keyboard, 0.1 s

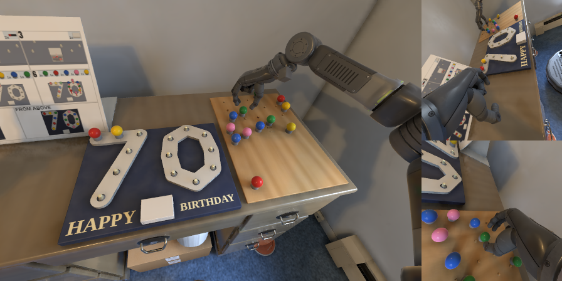R 144 354 487, 0 100 0, -90 0 44, 34, tips 15 22 125, 24 72 125, 7 71 126, -10 40 66, -21 39 60. L -408 258 118, 0 100 0, -74 0 -68, 32, tips 16 -15 108, 16 -79 109, 6 -44 74, -10 -40 66, -21 -39 59. Base. Head -15 33. Camera 411, 6 75 66, 100 -8 0

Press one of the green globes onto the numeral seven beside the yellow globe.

R> f5 x10 thumb 0 1 0 middle 0 -1 0
